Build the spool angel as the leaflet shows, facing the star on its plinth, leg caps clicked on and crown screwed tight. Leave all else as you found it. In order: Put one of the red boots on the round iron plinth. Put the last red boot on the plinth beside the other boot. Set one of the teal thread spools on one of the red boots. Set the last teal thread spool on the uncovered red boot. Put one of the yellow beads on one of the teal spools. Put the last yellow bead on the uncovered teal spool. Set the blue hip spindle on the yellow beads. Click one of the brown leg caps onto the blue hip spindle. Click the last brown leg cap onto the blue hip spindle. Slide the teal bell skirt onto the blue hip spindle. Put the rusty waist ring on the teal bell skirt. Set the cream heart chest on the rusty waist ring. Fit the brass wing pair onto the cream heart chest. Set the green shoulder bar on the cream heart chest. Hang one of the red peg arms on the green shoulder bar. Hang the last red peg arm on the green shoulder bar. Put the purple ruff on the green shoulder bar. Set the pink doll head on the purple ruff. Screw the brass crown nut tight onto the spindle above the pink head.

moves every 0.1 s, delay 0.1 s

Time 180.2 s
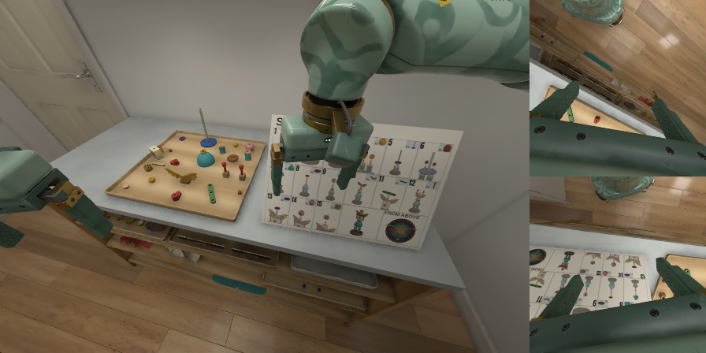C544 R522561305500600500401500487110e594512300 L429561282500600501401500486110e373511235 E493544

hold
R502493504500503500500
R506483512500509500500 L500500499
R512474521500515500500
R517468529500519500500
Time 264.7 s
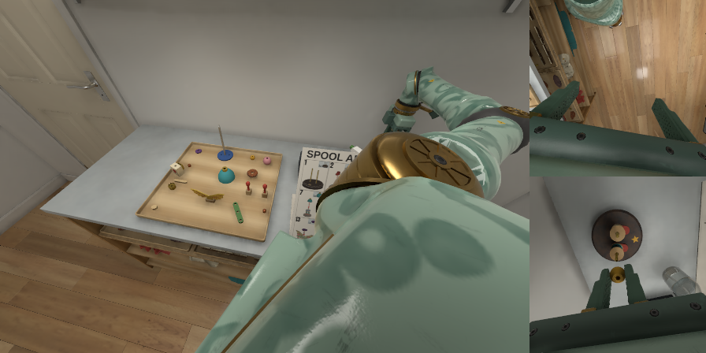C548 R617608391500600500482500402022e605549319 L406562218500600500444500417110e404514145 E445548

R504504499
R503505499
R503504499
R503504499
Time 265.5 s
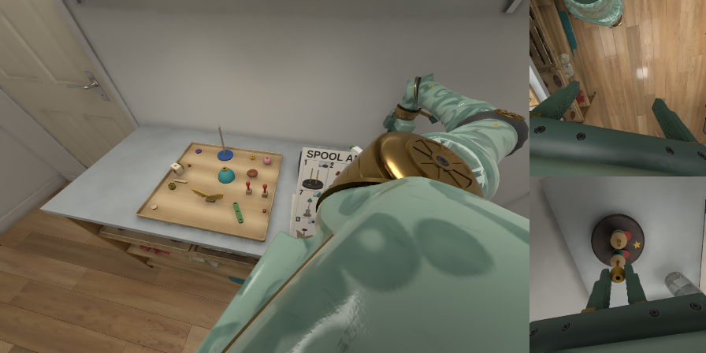C548 R619612390500600500482500402022e604550319 L406562218500600500444500417110e404514145 E445548

R500505500
R500504500
hold
hold
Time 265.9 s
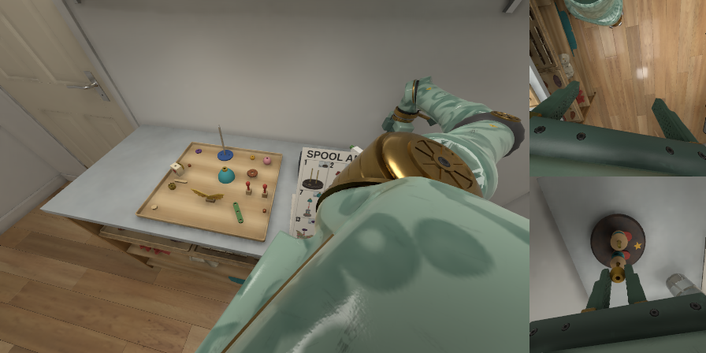C548 R619614390500600500482500402022e604551320 L406562218500600500444500417110e404514145 E445548

hold
R500508500e500509499 Le500505500
R500516499
R500517500
R500510500
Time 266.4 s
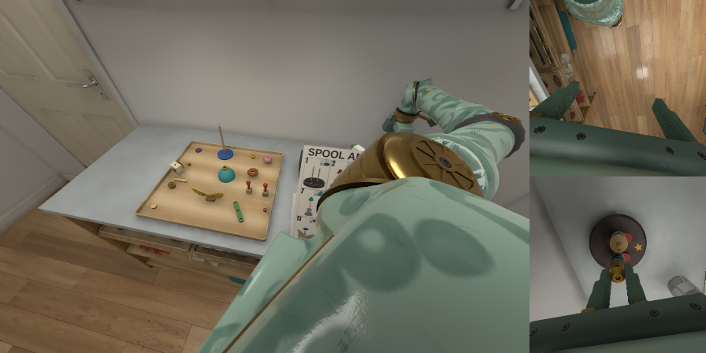C548 R620615390500600500482500402022e604552319 L406560217500600500444500417110e405513144 E445548

R500505500
R500502500500500500510
R500500500500500500509
hold
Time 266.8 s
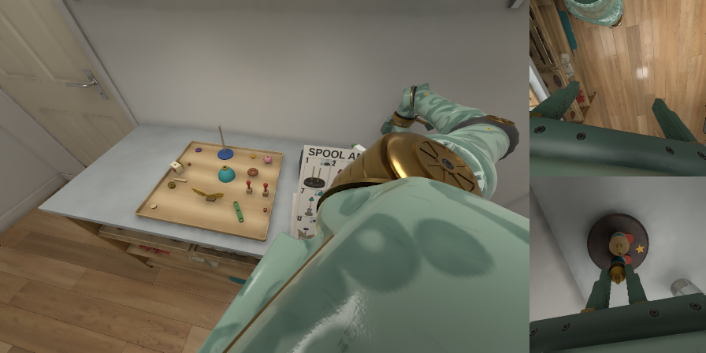C548 R620618390500600500482500402032e604553320 L406560217500600500444500417110e405513144 E445548

hold
hold
hold
R500490500
R498480500
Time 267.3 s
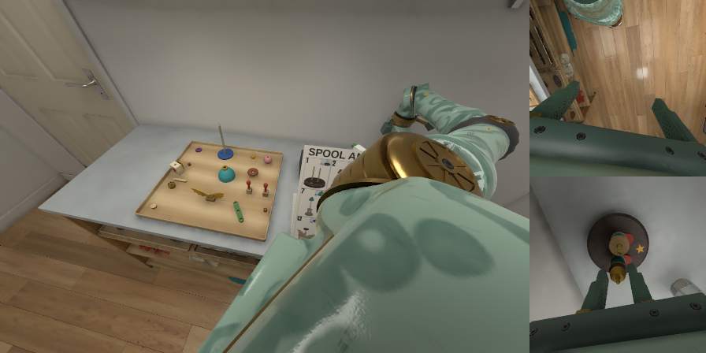C548 R620618390500600500482500402031e604553320 L406560217500600500444500417110e405513144 E445548

R489474503
R476474506500499500507
R459479512500497500500
R446485515500496500500e494497511
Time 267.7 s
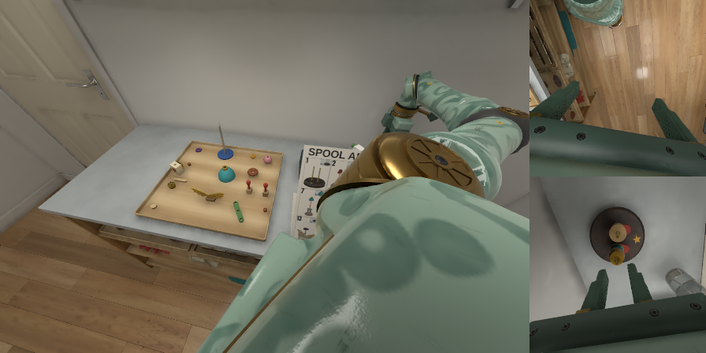C548 R615609391500600500482500402032e605549319 L406560217500600500444500417110e405513144 E445548

R439489516500495500500e491500515
R438490516500495500500e488499518
R438493514500495500500e486498521
R437496512500495501500
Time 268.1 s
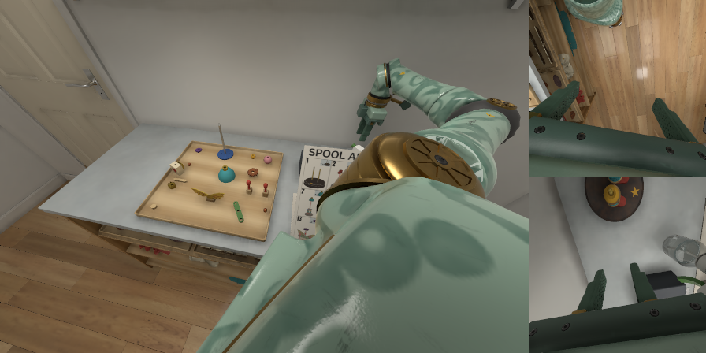C548 R592604397501600500489500401038e601548325 L406560217500600500444500417110e405513144 E445548

R436499509500495501500
R436501508500495501500
R436503506500495501500
R437505504500495500500
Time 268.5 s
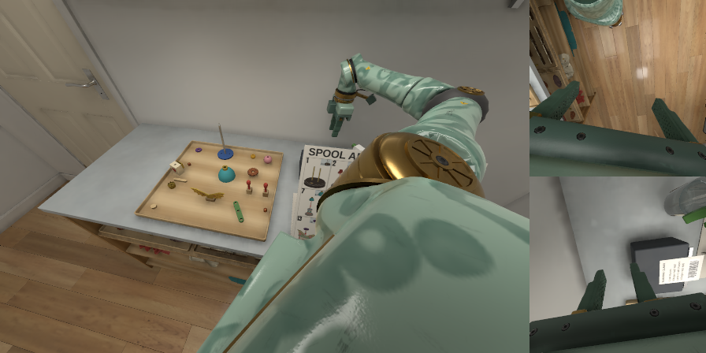C548 R565603401500600500496500400038e594546334 L406560217500600500444500417110e405513144 E445548

R436507503500495500500
R436508502500495501500
R437510502500495501500
R438512501500495501500
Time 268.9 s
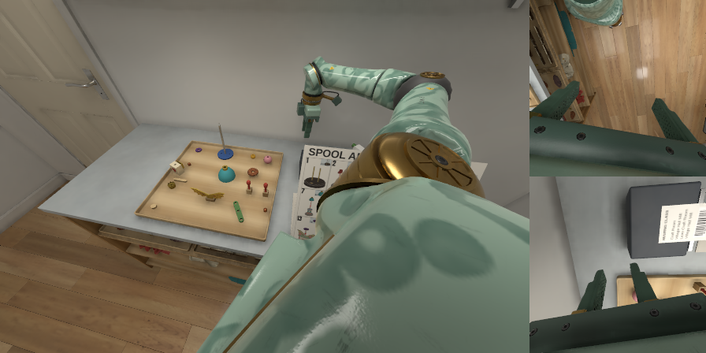C548 R538606402500600500503500400038e582543344 L406560217500600500444500417110e405513144 E445548

R438514500500496500500e457492522
R438515499500496500500e454492519
R438517498500495501500e450495517
R440519498500495501500
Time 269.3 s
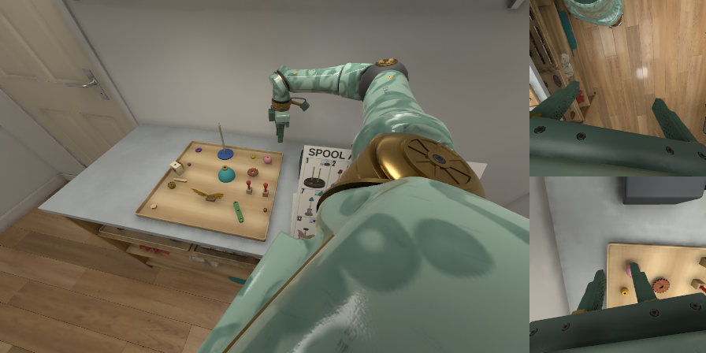C548 R512612402501600500509500400038e563540354 L406560217500600500444500417110e405513144 E445548

R447521498500496501500
R457523498501497501500
R475522499501498501500
R490519500
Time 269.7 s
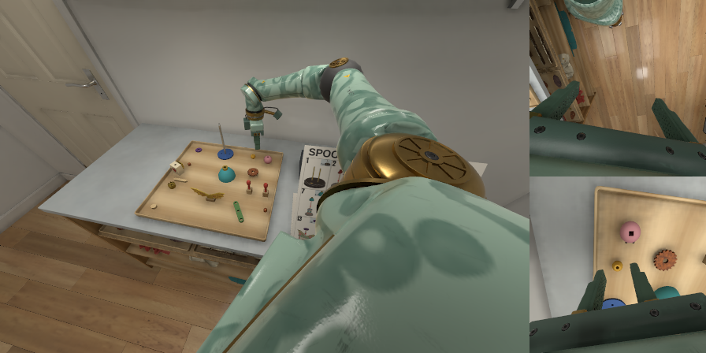C548 R490620401500600499515499401038e543542358 L406560217500600500444500417110e405513144 E445548

R499511501
hold
hold
hold
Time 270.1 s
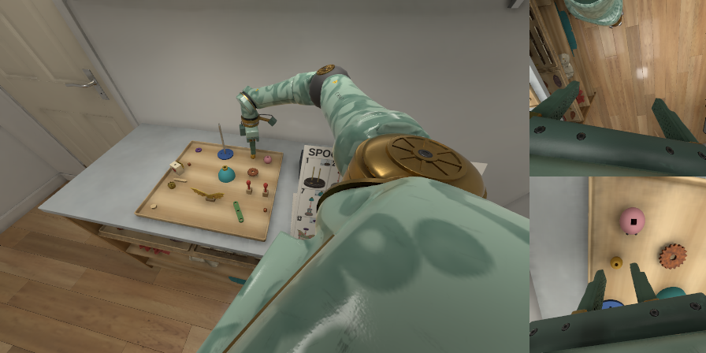C548 R487626401500600500516500401038e540544358 L406560217500600500444500417110e405513144 E445548

R500510501
R499521502
R499524501
R499520501
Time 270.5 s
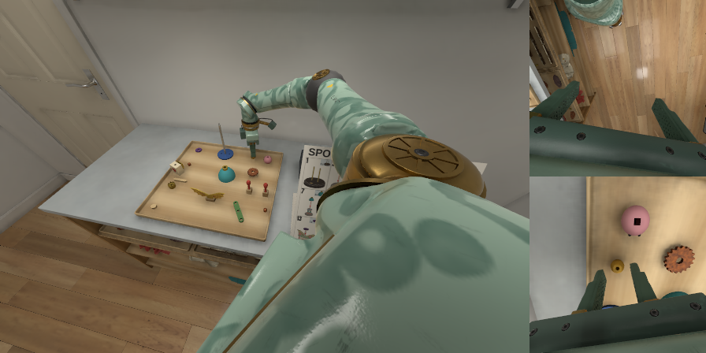C548 R487631401500600500516500401038e538546358 L406560217500600500444500417110e405513144 E445548

R500514500
R500509500
hold
R501501500
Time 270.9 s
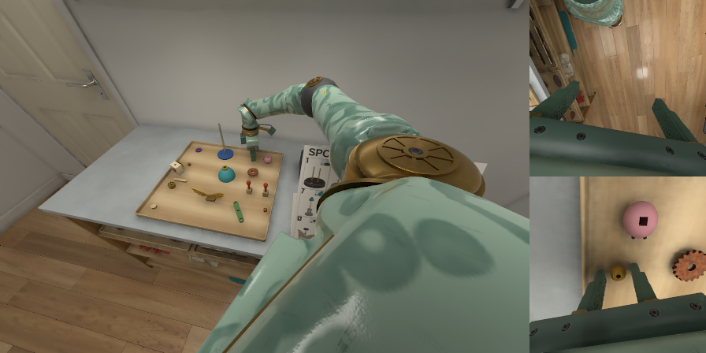C548 R487637402500600500516500401038e535550357 L406560217500600500444500417110e405513144 E445548

hold
R501499499500499500479
hold
hold
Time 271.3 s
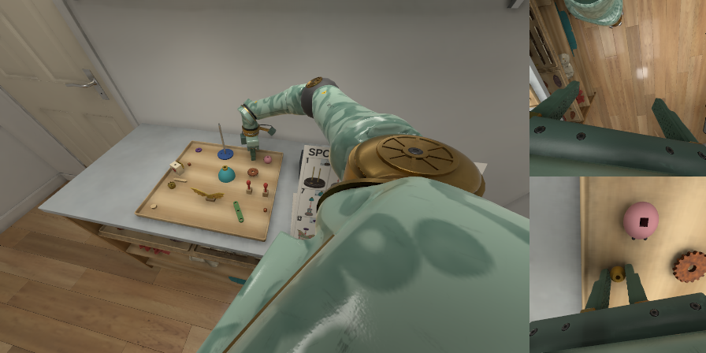C548 R487637401500600500517500401022e535550357 L406560217500600500444500417110e405513144 E445548

R500500500
R500495500
R500486500500501500493
R500477500500501500504
R500471499
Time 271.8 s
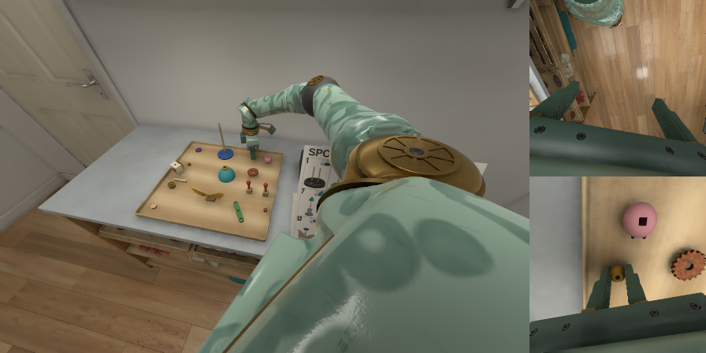C548 R487635402500600500516500401022e536549357 L406560217500600500444500417110e405513144 E445548

R500475500
R500487500
hold
hold
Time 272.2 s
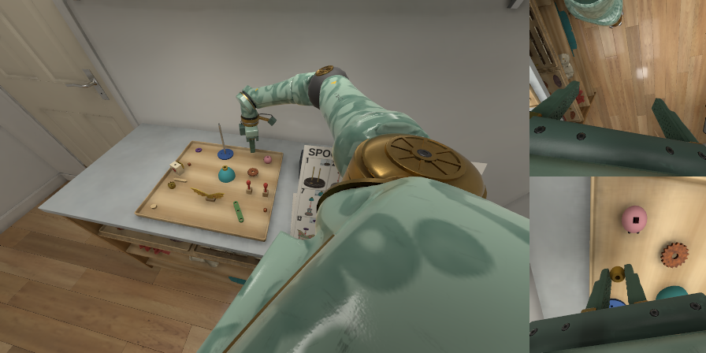C548 R487625402500600500516500401022e539545358 L406560217500600500444500417110e405513144 E445548

hold
hold
hold
R504489500
R511478500
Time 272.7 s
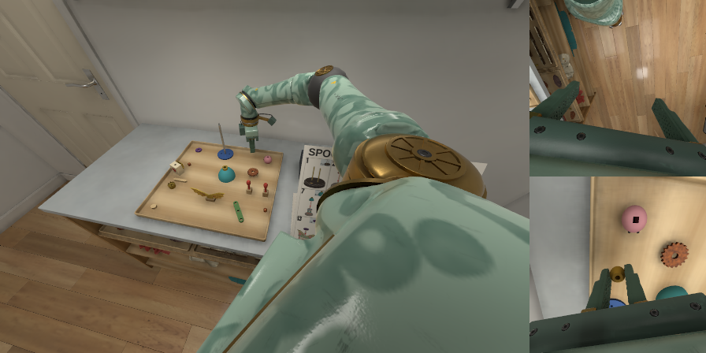C548 R487625402500600500516500401022e539545358 L406560217500600500444500417110e405513144 E445548

R528473500500502500500
R545476501500503500500
R556479502500504500500
R560480502499505500500
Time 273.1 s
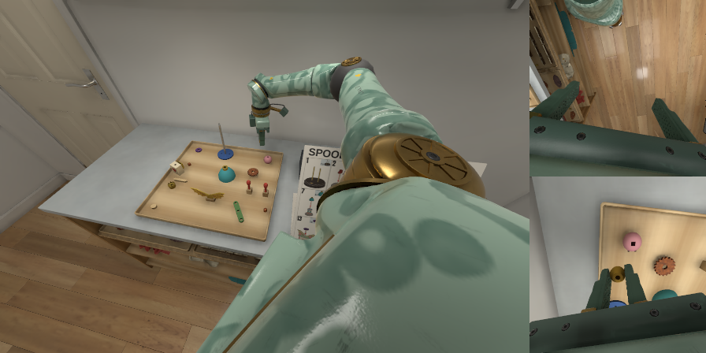C548 R500615402499600501513501401022e551540357 L406560217500600500444500417110e405513144 E445548

R561482501499505499500
R561484500500505499500
R562486500500504499500
R563487499500504500500
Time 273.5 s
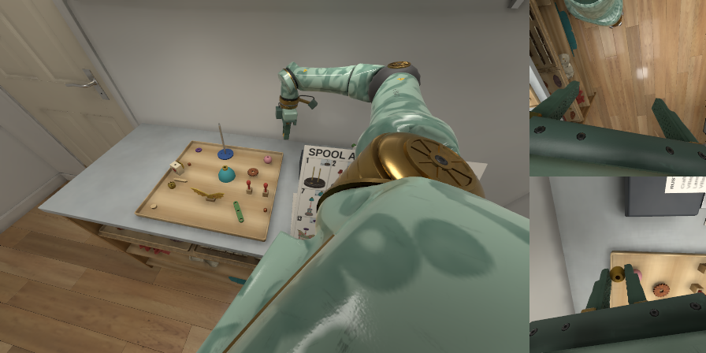C548 R525608403500600501506501400022e571541350 L406560217500600500444500417110e405513144 E445548

R564489498500505500500
R564491497500505500500e532512475
R564492496499505499500e528512475
R564493495499504499500
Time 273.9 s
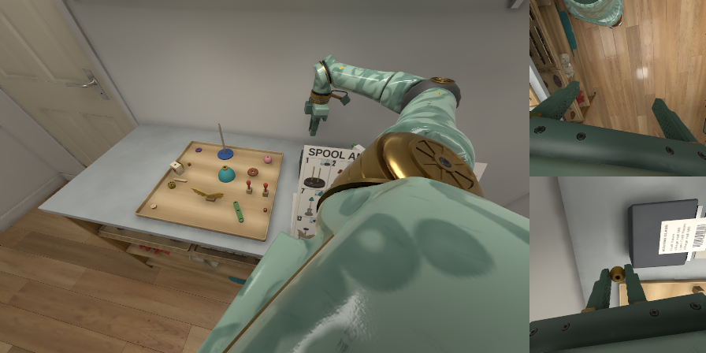C548 R551604402499600501500501400022e587545340 L406560217500600500444500417110e405513144 E445548

R564494494500504499500
R564495492500505499500
R563495489500505499500e519502476
R563496487500505499500e518503477
